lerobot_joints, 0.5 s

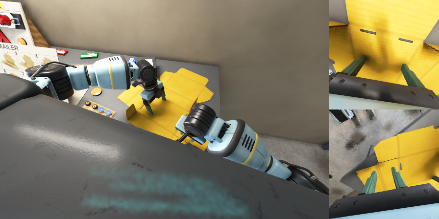R joints 55 11 -70 109 35 -104 92, 356 13 54, 19 6 -98, 22 97 11, 41. L joints 75 41 -82 85 83 -70 -63, 479 203 17, -6 -25 -97, 97 -25 0, 100. Torso joints 494. Base. Head 21 56. Camera 108 24 586, 52 20 -83, 35 -94 0
{"right_j1.pos": 54.8, "right_j2.pos": 11.4, "right_j3.pos": -69.7, "right_j4.pos": 109.4, "right_j5.pos": 35.3, "right_j6.pos": -103.7, "right_j7.pos": 91.9, "right_grip.pos": 37, "left_j1.pos": 75.2, "left_j2.pos": 40.8, "left_j3.pos": -82.3, "left_j4.pos": 85.4, "left_j5.pos": 83.1, "left_j6.pos": -70.5, "left_j7.pos": -62.8, "left_grip.pos": 91, "t1.pos": 494.4, "forward.pos": 0.0, "left.pos": 0.0, "turn_left.pos": 0.0, "pan.pos": 20.7, "tilt.pos": 56.1}

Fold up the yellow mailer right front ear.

{"right_j1.pos": 53.6, "right_j2.pos": 11.4, "right_j3.pos": -70.7, "right_j4.pos": 111.2, "right_j5.pos": 34.3, "right_j6.pos": -104.8, "right_j7.pos": 93.3, "right_grip.pos": 37, "left_j1.pos": 74.0, "left_j2.pos": 40.5, "left_j3.pos": -82.7, "left_j4.pos": 84.6, "left_j5.pos": 82.2, "left_j6.pos": -68.6, "left_j7.pos": -63.3, "left_grip.pos": 91, "t1.pos": 493.3, "forward.pos": 0.0, "left.pos": 0.0, "turn_left.pos": 0.0, "pan.pos": 20.7, "tilt.pos": 56.1}
